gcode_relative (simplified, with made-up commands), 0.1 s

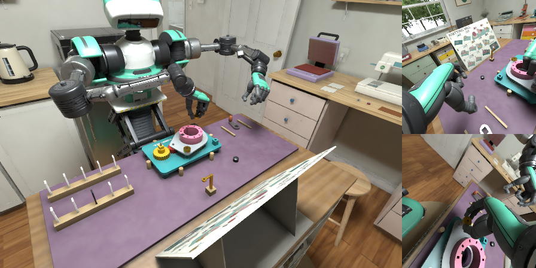R 404 76 126, 0 -1 -100, -11 99 -1, 18, tips 15 31 124, 23 64 125, 6 65 125, -10 43 56, -22 42 51. L 519 252 178, 1 -47 -88, -88 41 -23, 30, tips 15 -16 107, 16 -78 108, 6 -43 74, -10 -40 66, -21 -39 60. Base. Camera 1005 -380 558, -64 52 -57, 61 79 4

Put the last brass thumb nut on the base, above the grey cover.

T1 G91 G1 X0.6 Y-1.1 Z-2.7 A-0.2 B-0.4 C1.0 S3.4
T2 G91 G1 X0.0 Y0.0 Z0.0 A0.0 B0.0 C0.0 S29.9
